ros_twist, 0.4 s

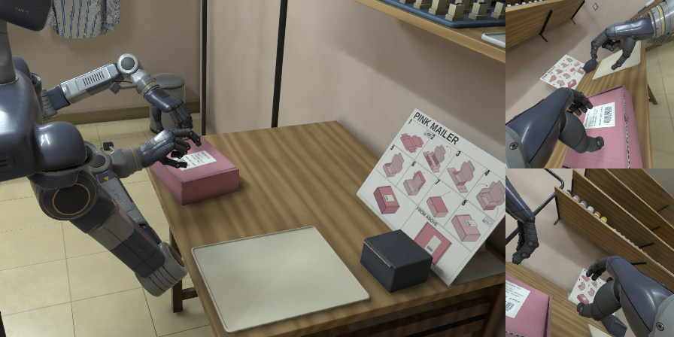R 451 30 954, 86 -8 -50, 49 -7 87, 55, tips 15 12 124, 24 82 125, 6 82 125, -10 40 66, -21 40 60. L 487 209 923, 13 -28 -95, -39 87 -31, 59, tips 15 -8 124, 21 -81 125, 4 -82 126, -12 -82 122, -28 -84 110. Base. Camera -91 -1077 1596, 49 72 -49, 84 -53 5

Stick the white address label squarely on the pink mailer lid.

right_twist: {linear: {x: 0.000, y: 0.000, z: 0.000}, angular: {x: 0.00, y: 0.00, z: 0.00}}
right_gripper: {position: 0.054}
right_thumb: {thumb_x: 0.000, thumb_y: 0.000, thumb_z: 0.000}
right_index: {index_x: 0.000, index_y: 0.000, index_z: 0.000}
right_middle: {middle_x: 0.000, middle_y: 0.000, middle_z: 0.000}
right_ring: {ring_x: 0.000, ring_y: 0.000, ring_z: 0.000}
right_little: {little_x: 0.000, little_y: 0.000, little_z: 0.000}
left_twist: {linear: {x: -0.023, y: 0.213, z: 0.112}, angular: {x: 0.00, y: 0.00, z: 0.00}}
left_gripper: {position: 0.055}
left_thumb: {thumb_x: -0.004, thumb_y: -0.001, thumb_z: -0.001}
left_index: {index_x: 0.000, index_y: 0.000, index_z: 0.000}
left_middle: {middle_x: 0.000, middle_y: 0.000, middle_z: 0.000}
left_ring: {ring_x: 0.000, ring_y: 0.000, ring_z: 0.000}
left_little: {little_x: 0.000, little_y: 0.000, little_z: 0.000}
cmd_vel: {linear: {x: 0.000, y: 0.000}, angular: {z: 0.000}}
